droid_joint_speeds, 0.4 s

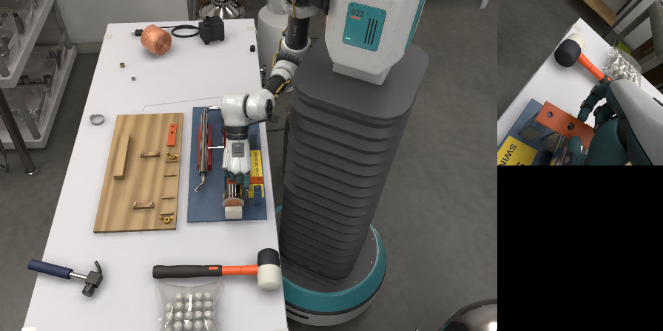R joints -24 8 128 23 -70 -26, 299 -203 856, 0 0 -100, 87 50 0, 12, tips 20 27 108, 20 63 109, 6 45 63, -10 43 56, -22 42 51. Torso joints 441. Base. Camera 1017 189 1870, -58 -30 -76, -46 89 0

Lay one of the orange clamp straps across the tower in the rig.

[0.01, -0.01, -0.01, -0.01, 0.00, -0.01, 1.00, 0.000, 0.000, 0.000, 0.000, 0.000, 0.000, 0.000, 0.000, 0.000, 0.000, 0.000, 0.000, 0.000, 0.000, 0.000, 0.000, 0.000, 0.000, 0.000]
